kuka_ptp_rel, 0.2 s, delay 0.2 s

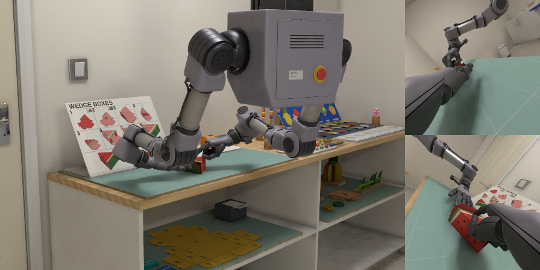R joints 19 2 87 58 -81 -66, 548 -101 835, 14 39 -91, 31 86 41, 0, tips 32 78 95, 27 111 121, 5 41 64, -11 37 59, -27 36 54. L joints 25 0 71 59 -93 -84, 518 86 786, 1 -37 -93, -1 93 -37, 29, tips 56 -104 74, 30 -143 97, 5 -153 102, -20 -145 98, -44 -122 85. Torso joints 453. Base. Camera -1164 1035 1297, 83 -54 -17, -55 -84 0

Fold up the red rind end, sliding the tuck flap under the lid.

L: GRIP(30.3)
